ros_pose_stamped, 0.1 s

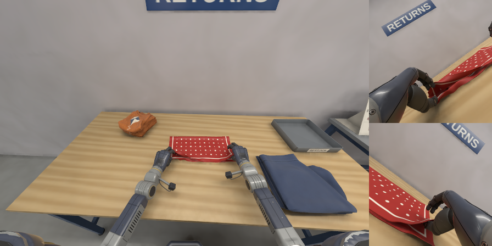R 575 -279 853, 68 4 -73, 73 3 68, 22, tips 15 28 124, 23 66 125, 6 65 125, -10 40 66, -21 39 60. L 545 76 854, 69 -25 -68, -66 19 -73, 22, tips 15 -28 124, 24 -65 126, 6 -65 125, -10 -41 66, -21 -39 60. Base. Head 0 40. Camera 117 -1 1465, 76 0 -65, 0 -100 0
right_pose: {position: {x: 0.5754, y: -0.2789, z: 0.8534}, orientation: {x: 0.642, y: 0.673, z: 0.270, w: 0.250}}
right_gripper: {position: 0.0224}
right_thumb: {thumb_x: 0.0151, thumb_y: 0.0281, thumb_z: 0.1243}
right_index: {index_x: 0.0234, index_y: 0.0657, index_z: 0.1250}
right_middle: {middle_x: 0.0064, middle_y: 0.0654, middle_z: 0.1253}
right_ring: {ring_x: -0.0097, ring_y: 0.0401, ring_z: 0.0660}
right_little: {little_x: -0.0212, little_y: 0.0391, little_z: 0.0597}
left_pose: {position: {x: 0.5451, y: 0.0758, z: 0.8538}, orientation: {x: -0.544, y: 0.739, z: -0.332, w: 0.220}}
left_gripper: {position: 0.0222}
left_thumb: {thumb_x: 0.0153, thumb_y: -0.0278, thumb_z: 0.1241}
left_index: {index_x: 0.0236, index_y: -0.0647, index_z: 0.1256}
left_middle: {middle_x: 0.0062, middle_y: -0.0653, middle_z: 0.1250}
left_ring: {ring_x: -0.0099, ring_y: -0.0406, ring_z: 0.0658}
left_little: {little_x: -0.0215, little_y: -0.0394, little_z: 0.0596}
base: {forward: 0.0000, left: 0.0000, turn_left: 0.000}
head: {pan: -0.001, tilt: 0.701}

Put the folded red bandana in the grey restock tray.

right_pose: {position: {x: 0.5723, y: -0.2813, z: 0.8535}, orientation: {x: 0.643, y: 0.674, z: 0.267, w: 0.246}}
right_thumb: {thumb_x: 0.0153, thumb_y: 0.0278, thumb_z: 0.1244}
right_index: {index_x: 0.0235, index_y: 0.0656, index_z: 0.1250}
right_middle: {middle_x: 0.0064, middle_y: 0.0658, middle_z: 0.1252}
right_ring: {ring_x: -0.0098, ring_y: 0.0400, ring_z: 0.0657}
right_little: {little_x: -0.0206, little_y: 0.0392, little_z: 0.0591}
left_pose: {position: {x: 0.5412, y: 0.0774, z: 0.8530}, orientation: {x: -0.542, y: 0.742, z: -0.330, w: 0.215}}
left_gripper: {position: 0.0225}
left_thumb: {thumb_x: 0.0153, thumb_y: -0.0271, thumb_z: 0.1246}
left_index: {index_x: 0.0236, index_y: -0.0649, index_z: 0.1257}
left_middle: {middle_x: 0.0063, middle_y: -0.0651, middle_z: 0.1250}
left_ring: {ring_x: -0.0099, ring_y: -0.0407, ring_z: 0.0652}
left_little: {little_x: -0.0213, little_y: -0.0394, little_z: 0.0597}
base: {forward: 0.0003, left: 0.0000, turn_left: 0.000}
